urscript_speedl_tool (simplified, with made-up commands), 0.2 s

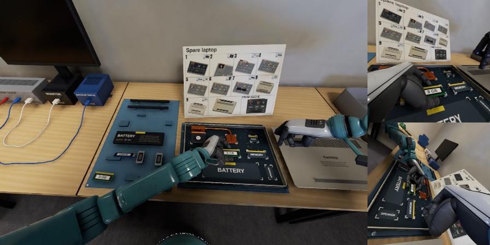R 327 433 266, -12 99 7, -84 -14 53, 0, tips 21 44 81, 17 48 125, 6 43 75. L 170 507 271, 79 62 -2, -3 0 -100, 21, tips 16 -22 124, 16 -72 125, 6 -44 63. Base. Camera 530, 0 77 63, 100 0 0

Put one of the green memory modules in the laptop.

right: speedl(in_tool([0.000, 0.000, 0.000, 0.00, 0.00, 0.00]), a=5)
right: rq_move(255)
right: set_thumb([0.000, 0.000, 0.000])
right: set_index([0.000, 0.000, 0.000])
right: set_middle([0.000, 0.000, 0.000])
left: speedl(in_tool([0.020, 0.005, -0.016, 0.00, 0.00, 0.00]), a=5)
left: rq_move(191)
left: set_thumb([-0.009, 0.017, 0.000])
left: set_index([-0.005, -0.011, 0.000])
left: set_middle([0.000, 0.005, 0.025])
set_base([0.000, 0.000, 0.00])
